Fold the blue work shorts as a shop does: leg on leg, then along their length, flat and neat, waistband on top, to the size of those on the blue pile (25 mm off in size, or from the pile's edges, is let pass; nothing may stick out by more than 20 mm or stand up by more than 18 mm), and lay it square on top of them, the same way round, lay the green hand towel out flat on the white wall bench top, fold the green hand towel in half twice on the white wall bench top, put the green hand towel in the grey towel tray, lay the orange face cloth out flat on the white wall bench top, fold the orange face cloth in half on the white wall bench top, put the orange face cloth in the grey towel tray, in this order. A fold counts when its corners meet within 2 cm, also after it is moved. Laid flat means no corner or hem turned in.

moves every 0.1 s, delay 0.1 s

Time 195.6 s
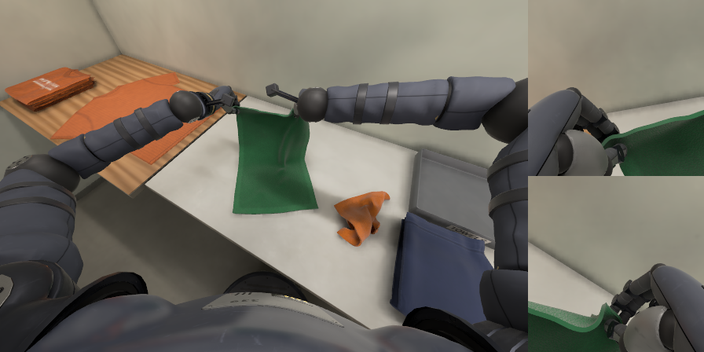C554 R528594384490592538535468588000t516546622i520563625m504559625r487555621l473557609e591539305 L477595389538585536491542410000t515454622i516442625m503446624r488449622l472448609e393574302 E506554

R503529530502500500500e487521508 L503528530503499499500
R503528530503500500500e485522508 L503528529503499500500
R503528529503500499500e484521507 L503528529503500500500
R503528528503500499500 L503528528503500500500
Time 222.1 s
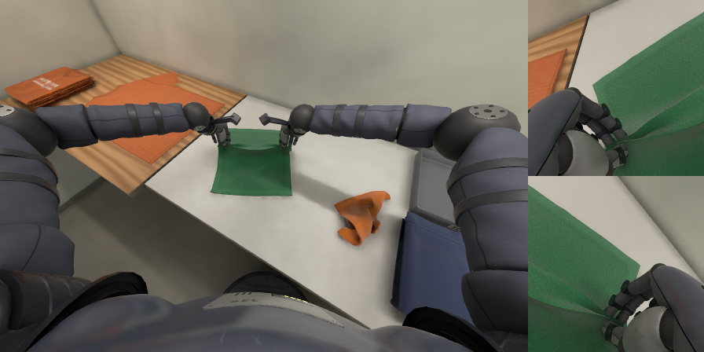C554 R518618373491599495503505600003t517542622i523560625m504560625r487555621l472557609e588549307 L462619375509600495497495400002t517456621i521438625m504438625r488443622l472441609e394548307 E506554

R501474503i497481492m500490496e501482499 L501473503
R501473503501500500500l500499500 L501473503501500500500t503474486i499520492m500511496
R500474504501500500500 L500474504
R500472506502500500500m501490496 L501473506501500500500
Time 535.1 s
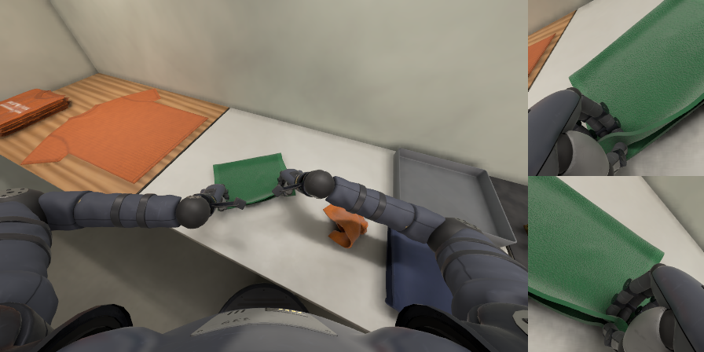C551 R517636340489599499471498596009t516539622i521561624m504564624r487562622l472564609e604597285 L466636326510599503510502400003t517457620i521439624m504437623r487437621l472435609e384574288 E500552

Rt499495502i500501501r500497500l500498500 L500499501t499507503r500503500l500503500
Rt500495501 Lt499506502i500499501m500499501
Rt500497501m500499501r500497500l500498500 Lt499505502i500498501
Lt499504501
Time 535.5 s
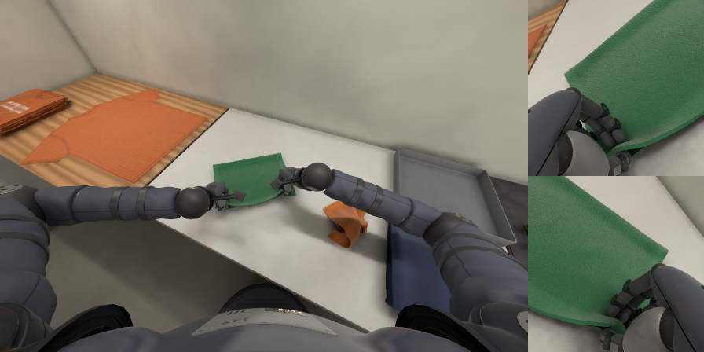C551 R517635341490599496472501596014t515533624i521562625m504563625r487559622l472561609e603596286 L466635326511599500510499400012t515465623i521438625m504436624r487440621l472438609e384574288 E500552

Lr500501500l501501500
R500500500l500499500 L500500500
R500500500499500500500 L500500500499500500500t500501501
R499499502494500498500t500499500r500501500l500501501e496494509 L500499502495500499500t500502501i500499501m500499501r500499500l500499500
R499498505491500497500i500501501r500503500l500503500 L500498505490500499500i500500501m500502501r500497500l500497500
R498498506493500498500i500500501m500499500r500505500l501504500 L499498506492500499500t501493498i500503499m500501500r500501500l499500500
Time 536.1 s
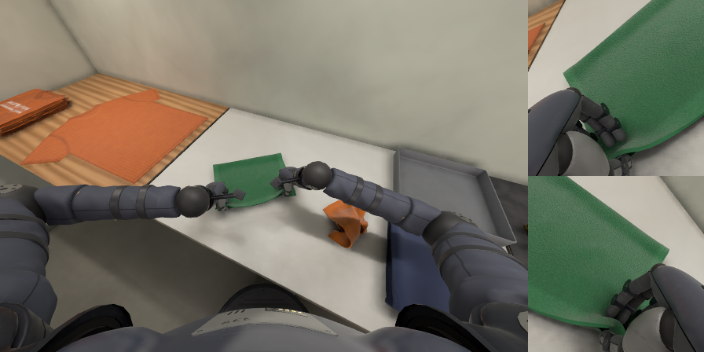C551 R517635341491599491472507596015t515533624i521562625m504562625r487558622l472561609e601595289 L466635327511599495510494401016t515468624i521437625m504436625r487440621l473439609e384572289 E500552

R499499504t500502500i500497500m500497500r500501500l501500500 L500498505t502482494i500509497m500504498l500502500
R499499502t500507499i500496499r500496500l500496500 L500499502500500500500t503471488i500514494m500506497r500503500
R499498502502500500500t502520493i500490496m500495498 L500499501502500500500t504471486i499515494m500508497
R500499501503500501500t504531486i500484493m500492496r500495500l500496500 L500499501504500501500m500506498
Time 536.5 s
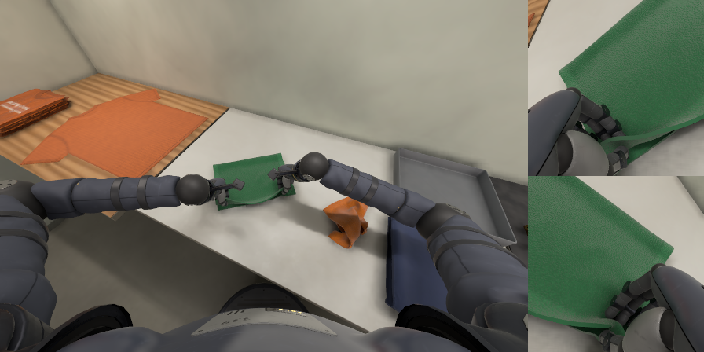C551 R517635342493599486472511595009t515536623i521559625m504560625r487559622l472560609e600594290 L466634328512599490510489401000t516456621i521442624m504441623r487442621l472440609e384571289 E500552

R500499499504500502500t504530485i499483493m500491496 L500499500505500501500
R500499499505500502500l500498500 L500499499505500500500t503476487i500516494m500506498r500501500l500502500
R500499499505500501500 L500499498505500500500i500517494e499500499
R501500499503500501500t504528485i500482493m501491496r500498500l500498500 Lr500502500
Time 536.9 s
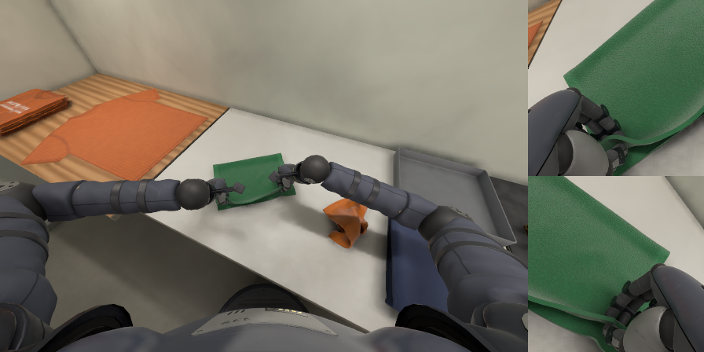C551 R517634343490599493472504596003t515541622i520559625m504558624r487555622l472557609e602595288 L465634328511599497510496401000t516455621i520441624m504442623r487443621l472441609e384572288 E500552

Lt503476487i499518493m501506498l500501500
Lt503475486m501507498r500502500l500501500
Rt504529485i500481492m500490496l500499500 Li500518493
Ll500501500
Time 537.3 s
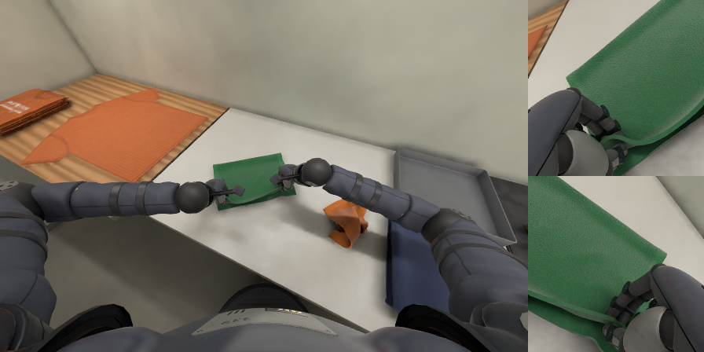C551 R517634342490599495471502596002t516541622i521559625m505558624r487554622l472556609e602595287 L465634328511599499510498401000t516455621i519441624m504442624r487445621l472442609e384572289 E500552

Rr500499499 Li500519493l500501500
Ri497481492r500498499l500499500 Lt503474486m500507497
Lr500501500l500501500
Li500519492
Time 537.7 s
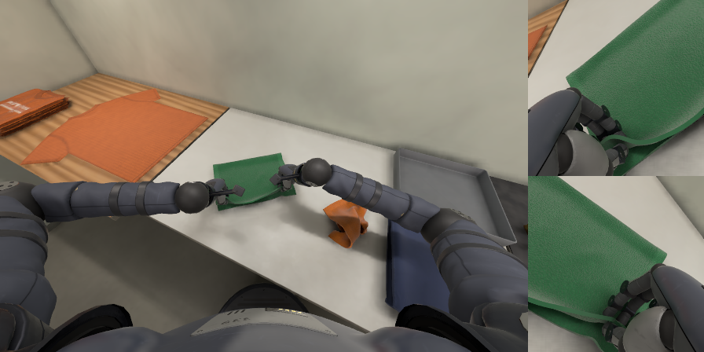C551 R517634342490599495472502596002t516541622i521559625m504558625r487553622l472555609e602595288 L466634328511599499510498401000t516455621i520441625m504443624r487445621l472443609e384572289 E500552

Ll500501500
Ri500480492m501490496 Lt504473485i500520492m501507497
hold
R501496500502500500500 L500497500503499500500
R503491500506499502500t505530484m500490496 L501491501507498501500m500508497r500501500
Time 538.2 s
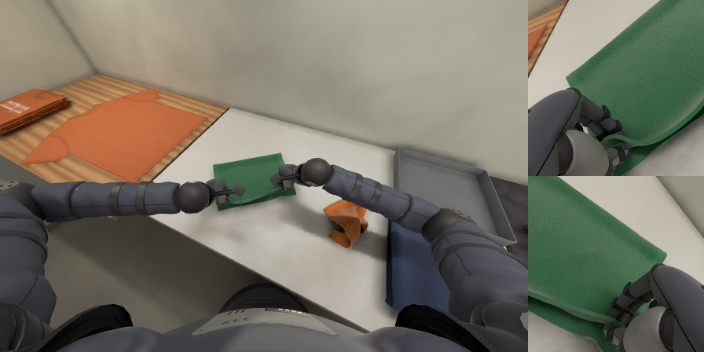C551 R517634342490599495471502596002t515541623i519558625m505557625r487553621l472554609e603595287 L466634328511599499510498401000t517455622i521441625m505443624r487446621l472444609e384572288 E500552

R504486500509498503500 L501487501509498501500
R505484500509497503500 L501484501510498500500
R503482501509498503500 L500482502510497500500l500501500
R502480502510498503500 L500481504510497501500i499521492
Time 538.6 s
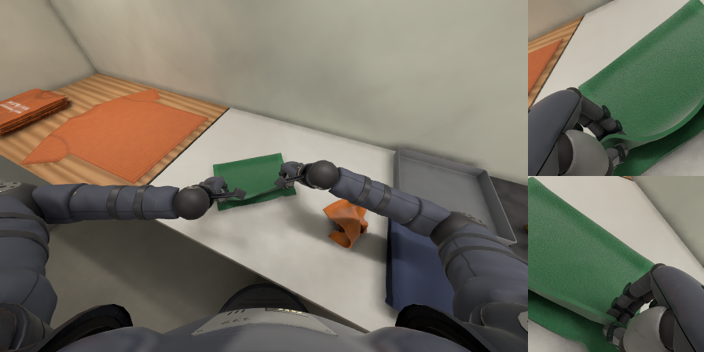C551 R518628343486599507469489594002t515541622i519559625m504557625r487553621l472554609e607594284 L466628329510599513513512402000t517455622i521441625m504444625r487447621l472445609e384573289 E500552

R500477504510499503500l500499500 L500478505510498502500e502494506
R499474506509499503500 L500474506509500502500
R498471507508500503500m501489495e502492504 L498472508508500502500t502472485r500501500
R497471509507500502500e500491507 L497471509507500502500m500507497l500501500
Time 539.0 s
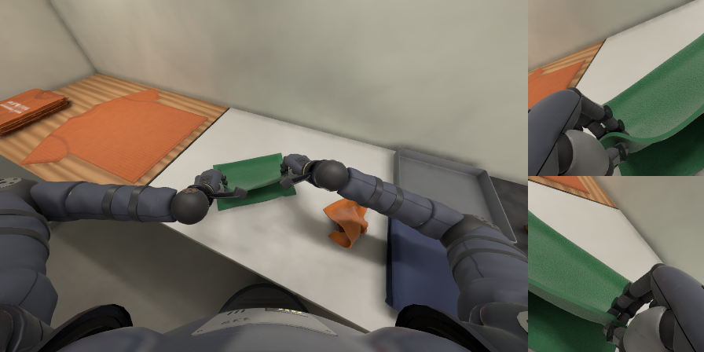C551 R518617346481596520468475591002t515541622i519559625m504557625r487553621l472553609e609592284 L465618332508596527515526404000t518455622i524441626m504445624r487447621l472445609e384569290 E500552

R496472511506500501500e497491510 L497471511505500502500
R496472514i501479491 L497473513503500501500i495522491r500501500
R497473516502500501500 L496474516502500500500t502472485
R496474517r500499500 L495475517502500500500t503472484i497523490m501506497
